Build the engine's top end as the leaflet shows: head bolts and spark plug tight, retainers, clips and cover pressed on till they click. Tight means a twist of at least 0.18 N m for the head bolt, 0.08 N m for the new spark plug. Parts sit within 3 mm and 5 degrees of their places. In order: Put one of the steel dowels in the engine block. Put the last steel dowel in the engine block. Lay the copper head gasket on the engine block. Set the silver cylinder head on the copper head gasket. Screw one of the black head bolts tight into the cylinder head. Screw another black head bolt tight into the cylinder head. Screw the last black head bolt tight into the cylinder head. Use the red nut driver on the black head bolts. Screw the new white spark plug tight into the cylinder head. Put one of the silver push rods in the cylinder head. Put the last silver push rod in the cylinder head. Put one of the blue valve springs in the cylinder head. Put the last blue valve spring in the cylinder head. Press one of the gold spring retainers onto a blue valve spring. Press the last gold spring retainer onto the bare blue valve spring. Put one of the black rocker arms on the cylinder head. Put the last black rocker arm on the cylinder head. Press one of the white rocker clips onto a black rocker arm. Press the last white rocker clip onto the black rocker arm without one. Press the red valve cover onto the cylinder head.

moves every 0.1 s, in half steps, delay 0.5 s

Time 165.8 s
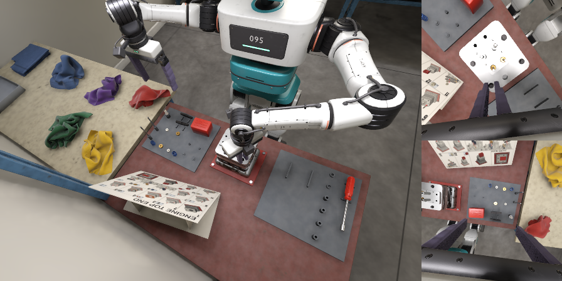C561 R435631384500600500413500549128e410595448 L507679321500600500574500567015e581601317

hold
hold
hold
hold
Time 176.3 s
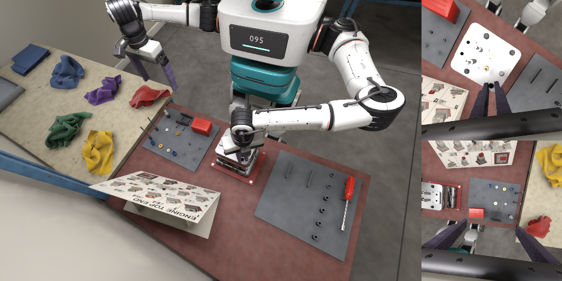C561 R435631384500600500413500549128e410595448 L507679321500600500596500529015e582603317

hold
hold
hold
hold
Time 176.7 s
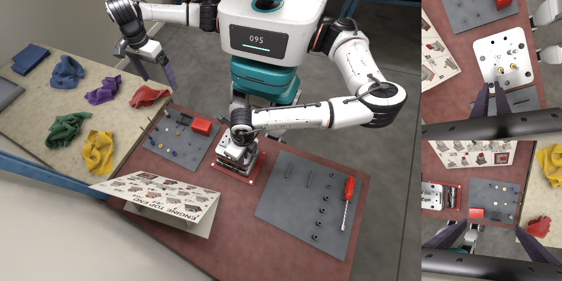C561 R435631384500600500413500549128e410595448 L507679321500600500557500582015e581601317

hold
L501500502500548500500
L501500502500598500500
L501500502502616499500e502508499
L501500502502618499500
L501500502502620499500
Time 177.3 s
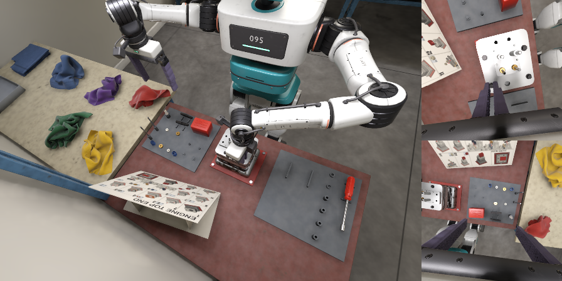C561 R435631384500600500413500549128e410595448 L507679321500600500557500582009e581601317

L502500503502620499500e502508499
L502500503500618500500
L502500503500618500500e497504500
L504500502500618497500
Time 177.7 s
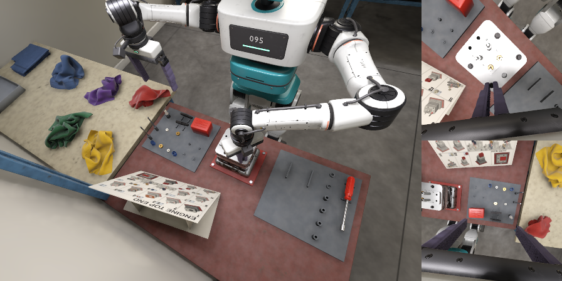C561 R435631384500600500413500549128e410595448 L507679320500600500599500516009e582603317

L504500502500618497500
L504500502500618497500e500502500
L504500502500618500500
L506500501500618500500
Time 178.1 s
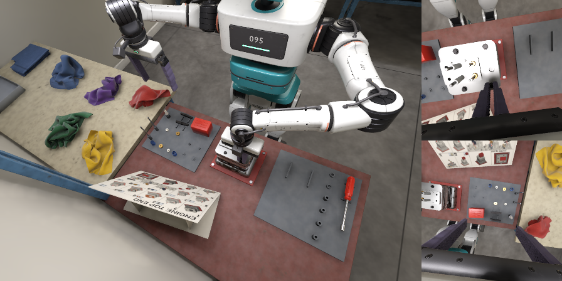C561 R435631384500600500413500549128e410595448 L507679321499600500574500432009e582605316

L504500499499618498500e502508499
L504500499499618498500
L504500499499618498500e500500500
L504500499499618498500
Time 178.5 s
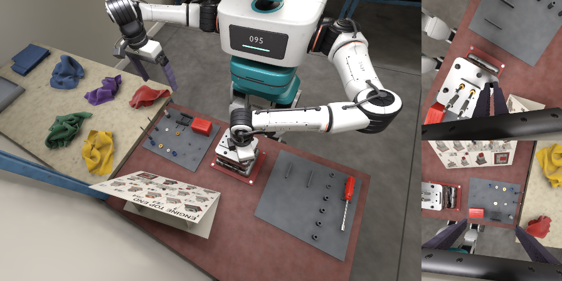C561 R435631384500600500413500549128e410595448 L506679321499600500505500400009e582606316

L503500498499614498500
L503500498499586498500
L503500498500552500515
L503500498500524500506
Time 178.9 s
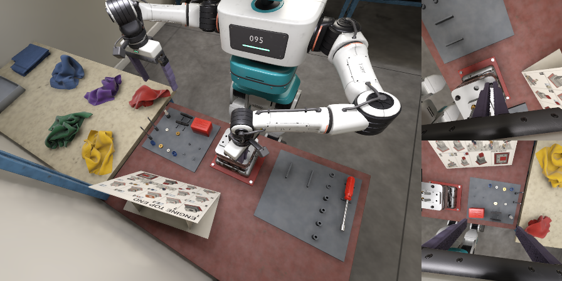C561 R435631384500600500413500549128e410595448 L507679321499600500418500443009e582607316

hold
hold
hold
hold
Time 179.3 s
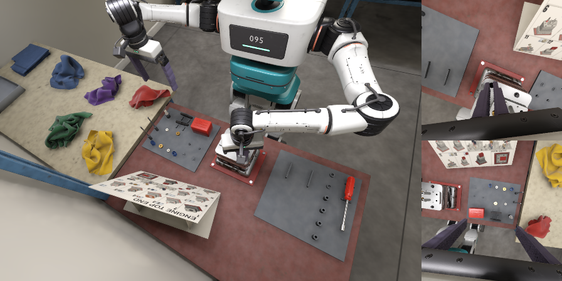C561 R435631384500600500413500549128e410595448 L507679321500600500400500505009e582609316

L500500500499490498500e496494501
L500500500499450498500
L497500500500406500500e498490501
L499500498500386500500
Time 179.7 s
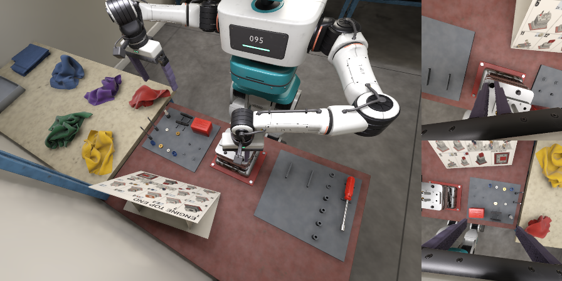C561 R435631384500600500413500549128e410595448 L507679321500600500400500508015e582609316

L500500500500382500500
L501500502500382500500e503492500
L500500500500382500500
L500500500500382500500
